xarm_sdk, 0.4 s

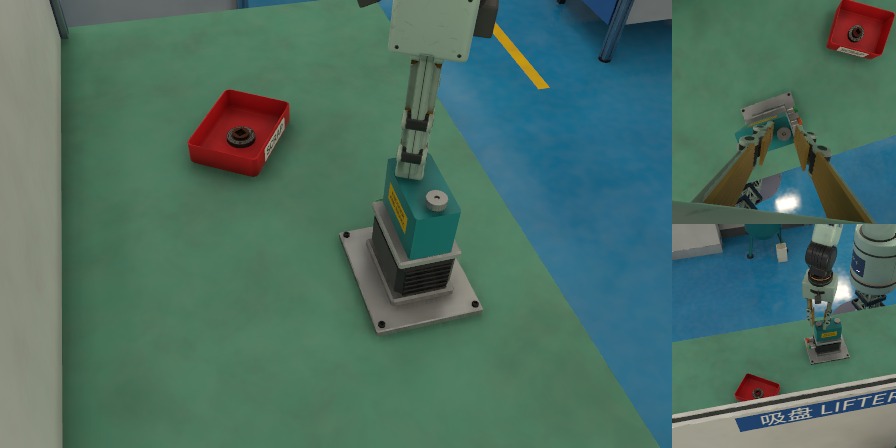R 592 403 200, 0 0 -100, 75 -66 0, 42. Base. Camera 102 818 732, 58 -36 -73, -50 -87 3
arm.set_servo_cartesian([592.5, 402.7, 200.1, 179.8, -0.2, 48.3])
arm.set_gripper_position(203)
base.move(0.0, 0.0, 0.0)

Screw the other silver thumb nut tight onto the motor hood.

arm.set_servo_cartesian([591.5, 402.3, 219.5, 179.9, -0.1, 48.2])
arm.set_gripper_position(231)
base.move(0.1, 0.0, 0.0)
